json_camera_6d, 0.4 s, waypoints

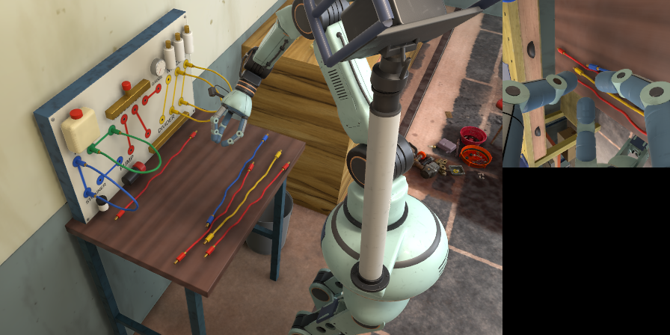R -93 -83 1425, -47 88 -1, 61 33 72, 20, tips 0 -18 146, 15 9 146, -16 9 147. Base. Camera 1948, 1 -72 -70
{"arm": {"position": [-0.093, -0.083, 1.425], "rotation": [-0.635, -0.332, 0.697, 0.615, 0.329, 0.717], "gripper": 0.020, "thumb": [0.000, -0.018, 0.146], "index": [0.015, 0.009, 0.146], "middle": [-0.016, 0.009, 0.147]}, "base": [0.000, 0.000, 0.000]}

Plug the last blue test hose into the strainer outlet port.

{"arm": {"position": [-0.092, 0.020, 1.396], "rotation": [-0.856, -0.327, 0.401, 0.428, -0.013, 0.904], "gripper": 0.020, "thumb": [0.000, -0.018, 0.146], "index": [0.015, 0.009, 0.146], "middle": [-0.017, 0.009, 0.147]}, "base": [0.000, 0.000, 0.000]}
